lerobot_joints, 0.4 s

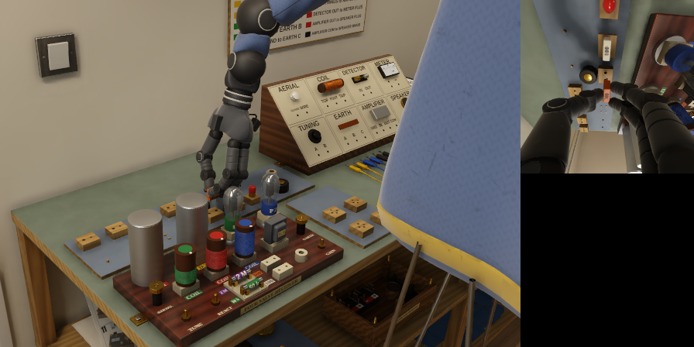R joints 91 31 -119 106 -45 -1 -18, 692 -27 91, -1 31 -95, -100 -1 0, 7, tips 0 -16 176, 15 13 178, -15 13 178. Torso joints 858. Base. Camera -166 665 670, 65 -62 -44, -68 -73 4
{"j1.pos": 91.4, "j2.pos": 30.6, "j3.pos": -119.4, "j4.pos": 106.2, "j5.pos": -44.7, "j6.pos": -1.2, "j7.pos": -17.9, "grip.pos": 5, "thumb_x.pos": 0.0, "thumb_y.pos": -16.4, "thumb_z.pos": 176.1, "index_x.pos": 15.2, "index_y.pos": 13.0, "index_z.pos": 178.1, "middle_x.pos": -15.2, "middle_y.pos": 13.1, "middle_z.pos": 177.9, "t1.pos": 858.3, "forward.pos": 0.0, "left.pos": 0.0, "turn_left.pos": 0.0}

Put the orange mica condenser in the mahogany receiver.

{"j1.pos": 97.3, "j2.pos": 32.2, "j3.pos": -116.9, "j4.pos": 115.2, "j5.pos": -49.2, "j6.pos": -0.3, "j7.pos": -10.8, "grip.pos": 0, "thumb_x.pos": 0.0, "thumb_y.pos": -5.1, "thumb_z.pos": 171.7, "index_x.pos": 15.2, "index_y.pos": 4.7, "index_z.pos": 174.5, "middle_x.pos": -15.2, "middle_y.pos": 4.6, "middle_z.pos": 174.4, "t1.pos": 861.9, "forward.pos": 0.0, "left.pos": 0.1, "turn_left.pos": 0.0}
